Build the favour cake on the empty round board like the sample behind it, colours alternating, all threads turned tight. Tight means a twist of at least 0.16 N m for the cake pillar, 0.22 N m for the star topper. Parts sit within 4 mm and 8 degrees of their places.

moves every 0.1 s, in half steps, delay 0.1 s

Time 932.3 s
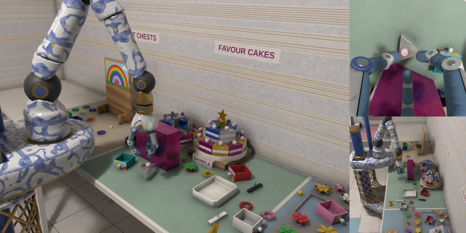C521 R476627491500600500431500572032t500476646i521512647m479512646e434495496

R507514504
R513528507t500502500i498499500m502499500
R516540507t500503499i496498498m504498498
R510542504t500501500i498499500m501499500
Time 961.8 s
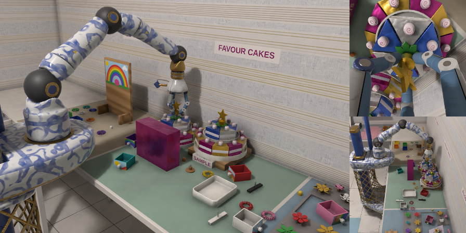C521 R504619574499600496562504578021t500480646i515508645m484508645e440521543

R501504499
R501504499
R500506500
R500506500
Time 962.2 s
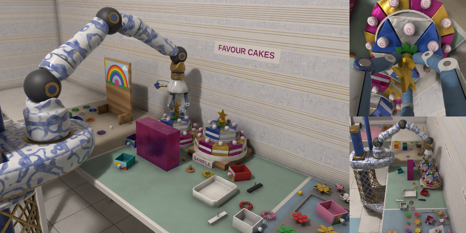C521 R504620574499600496562504578021t500480646i515508645m484508645e440521542

R500506500
R500506500i489490494m512492493
hold
R500502500
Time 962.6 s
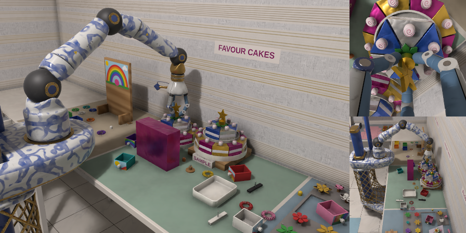C521 R504621574498600496562504578021t500480646i516508645m484508645e441522543

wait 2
R500500500500524500500
R500500500500552500500
R500500500500578500500
R500500500500598500500t500514493m511490494
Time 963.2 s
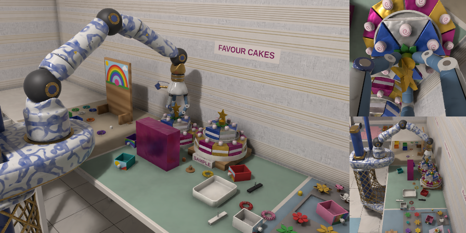C521 R504621574498600496575504566021t500480646i516507646m485509645e440522544

R500500500500606500500e486512520
R500500500500608500500
R499500501499610499500
R499500501500610500500
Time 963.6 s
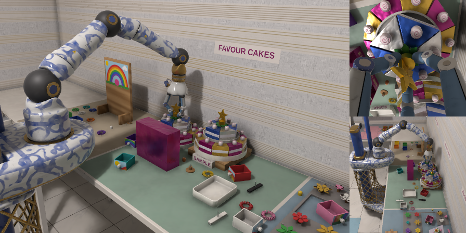C521 R504621574496600499600504499021t500480646i516507646m484509645e438525547

R499502501500608500500
R499502501500610500500
R499500501500608500500
R499502501500610500500e479514522
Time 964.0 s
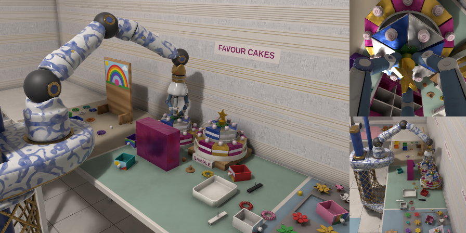C521 R504621573496600502569504428021t500480646i516508646m484509646e436526550

R500502503500610500500
R500500503500610500500
R500502503500608500500
R500502503499606499500t500514494i488491494m511488493
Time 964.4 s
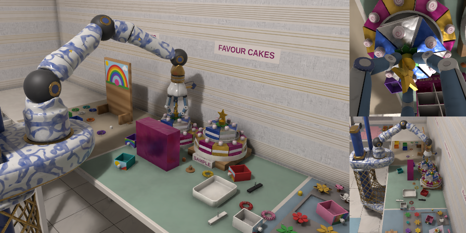C521 R504621573499600504487504401021t500481645i516508646m484509646e431529555

R500502503499590499500
R502502504500568500500
R503502503500538500500
R503502503500514500500
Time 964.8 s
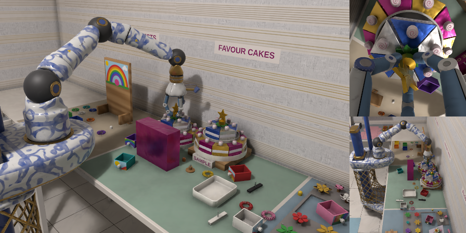C521 R504621574501600503438503422021t500481646i516509646m484509646e428531557

hold
hold
R501500501t500510495i490493495m509491495
R501498501501494499500t500503499i497497499m503497499
R503496503500472497500t500499500i501500500m499500500e500498500
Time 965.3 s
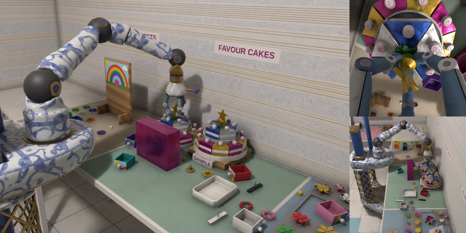C521 R504621574501600503432503426021t500481646i516509646m484509646e428531558

R501494501499444499500t500499500i501500500m499500500
R501496501499412499500t500498500i502500500m499500500
R500496500499390499500t500498499i501500499m499501499
R500496500497382497500t500495500i505502499m496503499
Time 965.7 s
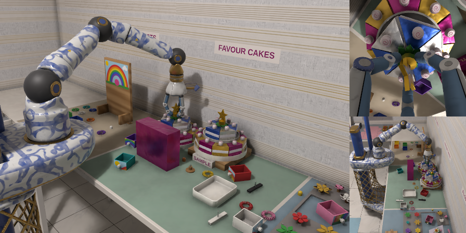C521 R504620574501600503464503407026t500479646i518511647m482510647e429529556

R500496500497380497500i505502500m495504500e511482483
R500498500499380499500t500496501i504502500m495504500
R500500500499378499500m498502501
R501500499499380499500m500500501
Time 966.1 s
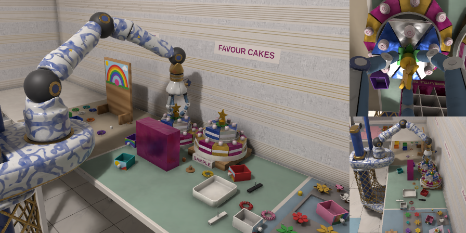C521 R504620574501600502547501412036t500475646i523513646m477514646e432525552

R500498500499382499500e514486480
R499498501500380500500
R499498501499380501500
R501498499497380500500
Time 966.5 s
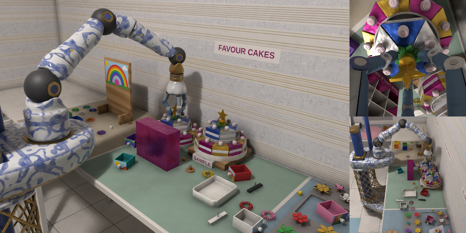C521 R504620574500600501599500490038t500474646i523513646m477514647e436521546

R500498500499380499500
R499500501500380500500e515492481
R500500500499380501500
R500498500499380501500
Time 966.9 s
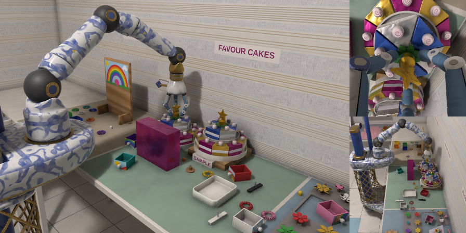C521 R504620574500600500579500561038t500474646i523513646m477514647e438520542

R500498500500380500500
R500500500501380501500
R500502500500380500500t500502500i498499500m502498499
R500504500500378500500t500502499i497499499m504497498
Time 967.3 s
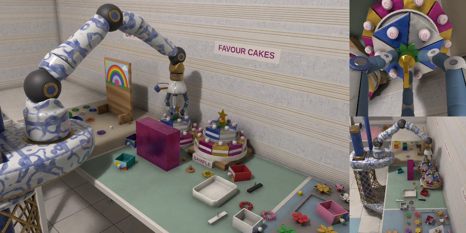C521 R504620574500600500494500600038t500474646i523513646m477514647e444518536

R499504501500380500500t500506498i492495497m510494496
R500504500500380500500t500501500i499500500m501499500e517500480
R500502500500384500500t500504499i495497498m505497498
R500500500500402500500t500498501i503501502m496503502
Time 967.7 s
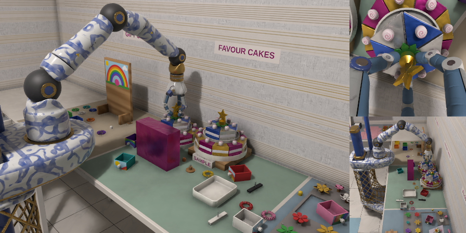C521 R504621574500600500426500567027t500477645i519511645m483510645e447518532

R500500500500426500500m499501502
R500500500500458500500m501500502
R500500500500486500500m503498501
Rt500502500i496498499m503498499
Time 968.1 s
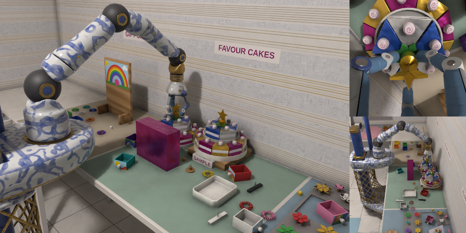C521 R504621574500600500402500518030t500476646i521512647m482510647e449518529

Rt500508498i489494496m508495496
Rt500504500i496498500m501499500
Rt500503501i501501501m499501501
Rt500501499i496498498m504498498
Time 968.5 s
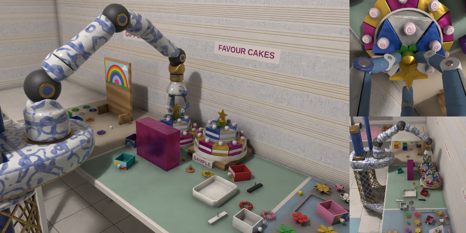C521 R504621574500600500402500518023t500480646i519511646m485508646e449518529

Rt500506497i489493494m511494494
Rt500505497i490494495m509495495
R500500500500504500500t500506497i489494495m510495495
R501498499500526500500i488494494
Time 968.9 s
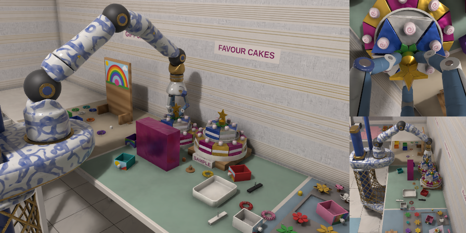C521 R504621574500600500402500518022t500481645i518510646m486508645e449518529

R500498500500554500500m510495495
R499498499500584500500t500506498m510495495
R499498499500608500500t500507497i487494494
R499500499500618500500t500508497i486494494m511494494
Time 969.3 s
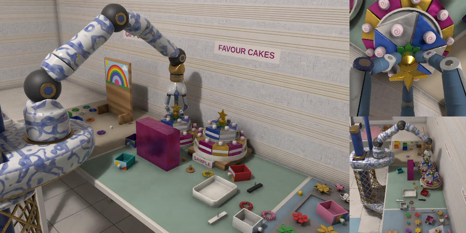C521 R504621574500600500427500568022t500480645i518509646m486508645e447518532

R499500499500620500500t500509496i485494493m513494493e478504532
R499498499500620500500t500510495i484493492m515493492
R497500500500622500500
R497500500500622500500
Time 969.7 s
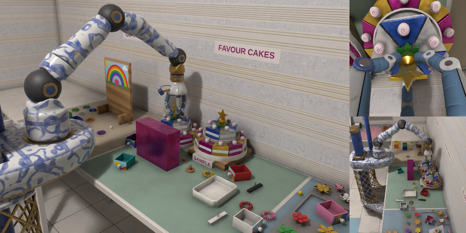C521 R504621574500600500494500600021t500481645i517510645m486507645e444518536

R496498502500622500500t500510496i485493493
R496500502501620501500
R496500502501620501500
R496500504500622500500
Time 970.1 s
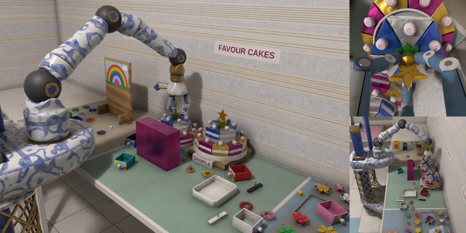C521 R504621573500600500573500569021t500481645i517510646m485507645e440520541

R496500504500620500500e478516532
R496500504500620500500
R497500506500622500500m516495492
R499500504500620500500
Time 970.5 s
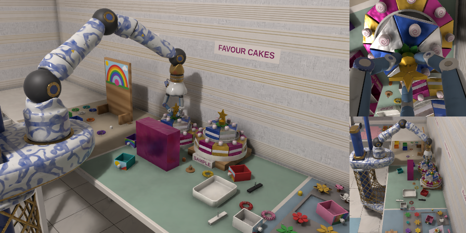C521 R504621573500600500598500478021t500481645i517510646m485507646e435523548

R500500506500620500500
R500500506500620500500
R502500504501620499500e482522527
R502500504500620497500
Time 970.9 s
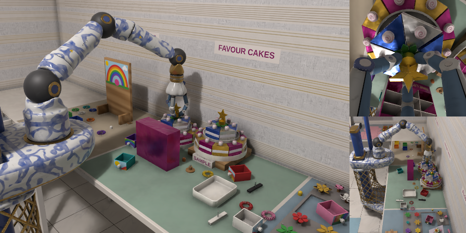C521 R503621574499600500556500417021t500482645i517511646m485508646e433526551

R502500504499622499500
R503500503500620500500
R504500501500618500500
R503500500500598500500
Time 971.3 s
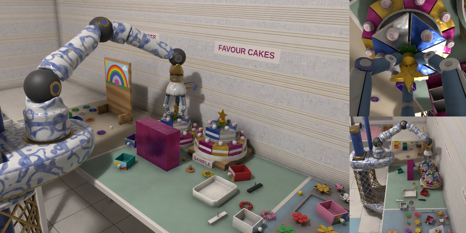C521 R503621574499600500472500404021t500482645i517511646m485509646e430530556

R503500500499574499500
R503500497499542499500
hold
Rt500508496i485491491m516493491
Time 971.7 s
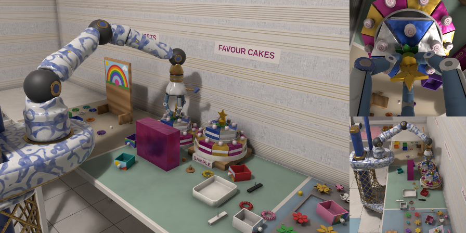C521 R503621574500600500433500426021t500482645i517511646m486509646e428533559

hold
Rt500506497i488493494m513495494
Rt500502499i496498498m504498498
R503496497500496500500t500499500i500501500m499500500
R503496497500474500500t500499500i501501500m499501500
R501494499500444500500t500498500i501501500m499501500e503492494
R501494499500414500500t500498500i502501500m500502500
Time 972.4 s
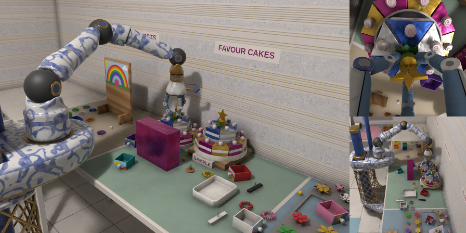C521 R504621574500600500438500421025t500480645i518512646m483509646e429532558

R501496499500392500500t500496500i504502500m497504499
R500498500501380501500t500494501m495504500
R499498501501378501500t500496501i503501501m494504500e511478480
R500498500500380500500m497502501
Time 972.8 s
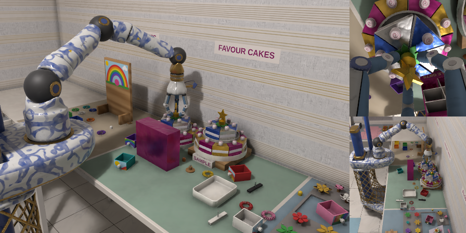C521 R504620574500600500516500401035t500475646i522514646m479513646e431528554

R499500499500380500500m499500500
R501498499501380501500m500499500
R500498500501378501500
R500498500500380500500t500499500e514486480
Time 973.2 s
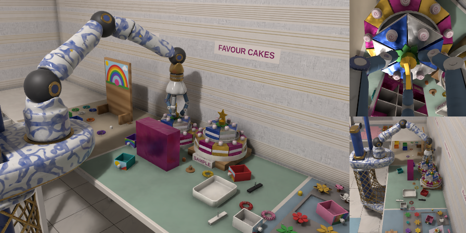C521 R504620574500600500580500440038t500474646i523514647m476514646e433524550

R500500500500380500500
R500500500500380500500
R500500500501380501500
R499498501501380501500
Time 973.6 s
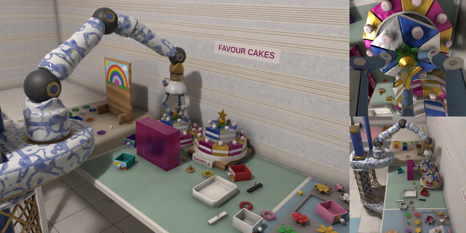C521 R504620574500600500598500522039t500473646i523514647m476513646e437521545

R500498500500380500500e515490478
R500498500500382500500
R500500500500380500500
R500500500500378500500
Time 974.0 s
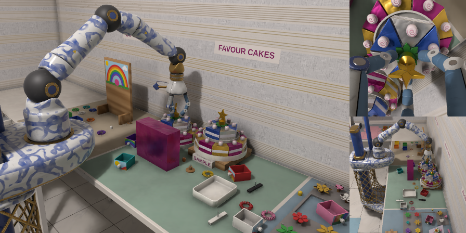C521 R504620574500600500547500588039t500473646i523514647m476513646e440519540

R500502500500380500500t500502500i498498499m502499500
R500504500500382500500t500502499i496497498m503499499
R500504500500380500500t500506498i491494496m508496497e518500481
R500504500500380500500t500501500i499499500m501500500
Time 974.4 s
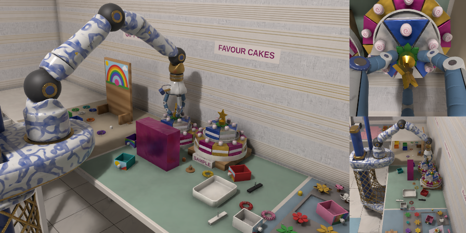C521 R504621574500600500452500588034t500475646i521512646m478513646e445518534

R499502501500384500500t500504499i496497498m505497498
R500502500500404500500t500508497i491494496m509494496
R500500500500428500500i490494496m510494496
R500498500500458500500t500509496i488491494m510494495
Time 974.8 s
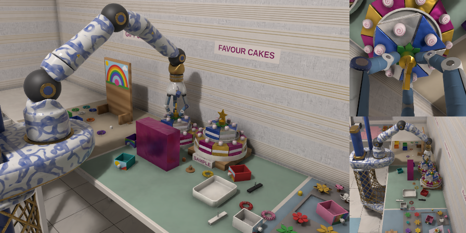C521 R504621574500600500407500537024t500479645i517511645m484509644e448518530

R501498501500488500500t500507497i491492495m507496497
R501498501500524500500t500509497i489491494m509495496
R501498501500556500500t500508497
R501498499500588500500
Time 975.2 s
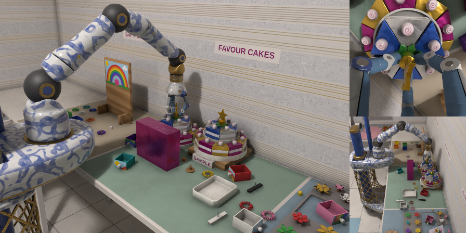C521 R504621574500600500405500530022t500480645i516510645m486509644e448518530

R501498499500610500500m507495496
R500500500500618500500
R499500499500618500500e477502530
R499498499500620500500
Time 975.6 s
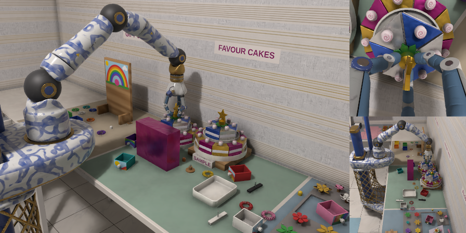C521 R504622574500600500453500588022t500479645i516510645m486509644e445518535

R499500499500622500500
R499500499500620500500
R497500500500620500500
R497500500500620500500
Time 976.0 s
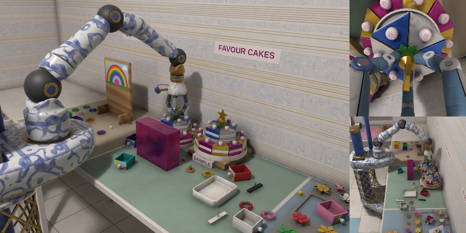C521 R504622574500600500537500593022t500479645i516510644m485509644e441520540

R497500500500620500500
R496500502500620500500e477514530
R496500502500620500500i490491494m509494495
R496500502500620500500
